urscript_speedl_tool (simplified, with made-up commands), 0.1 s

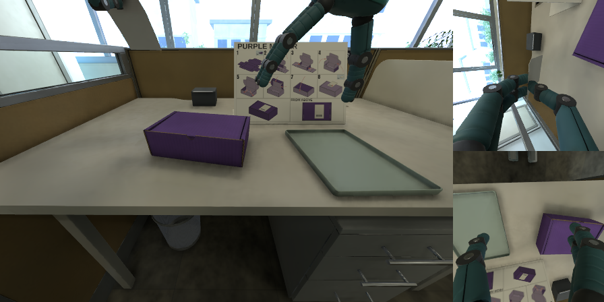R 130 39 263, -18 98 7, -98 -18 -1, 126, tips 0 -75 145, 12 74 147, -12 74 147. L -198 -89 374, 0 45 90, -1 90 -45, 0, tips 0 6 144, 12 -5 146, -12 -6 146. Base. Head 0 32. Camera 222, 0 53 85, 100 0 0

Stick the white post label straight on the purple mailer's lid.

right: speedl(in_tool([0.000, 0.000, 0.000, 0.00, 0.00, 0.00]), a=5)
right: rq_move(0)
right: set_thumb([0.000, 0.000, 0.000])
right: set_index([0.000, 0.000, 0.000])
right: set_middle([0.000, 0.000, 0.000])
left: speedl(in_tool([0.000, 0.000, 0.000, 0.00, 0.00, 0.00]), a=5)
left: rq_move(255)
left: set_thumb([0.000, 0.000, 0.000])
left: set_index([0.000, 0.000, 0.000])
left: set_middle([0.000, 0.000, 0.000])
set_base([0.007, 0.000, -0.01])
set_head([0.00, 0.00])
